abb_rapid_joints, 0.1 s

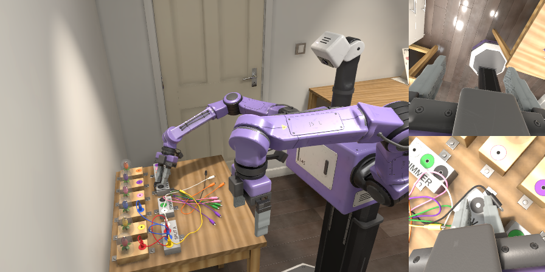R joints 100 69 62 78 -42 -52 -35, 616 -418 61, 46 38 -81, 66 -76 2, 23. L joints 158 16 19 73 14 -109 48, 531 249 382, 0 0 -100, 0 -100 0, 94. Torso joints 760. Base. Camera 798 718 882, -30 -83 -47, -93 36 -6
T_ROB_R: MoveAbsJ [100.1,68.9,62.2,78.2,-41.9,-51.8,-35.0], vmax, fine, tool0;
T_ROB_R: g_MoveTo 23.2;
T_ROB_L: MoveAbsJ [157.8,15.8,19.5,73.4,13.6,-108.8,48.2], vmax, fine, tool0;
T_ROB_L: g_MoveTo 94.0;
Set_torso [759.6];
Set_base [0.0,0.0,0.0];

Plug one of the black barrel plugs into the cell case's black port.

T_ROB_R: MoveAbsJ [100.4,68.9,62.1,78.2,-42.1,-52.1,-34.6], vmax, fine, tool0;
T_ROB_L: MoveAbsJ [157.8,15.9,19.5,73.5,13.6,-108.8,48.1], vmax, fine, tool0;
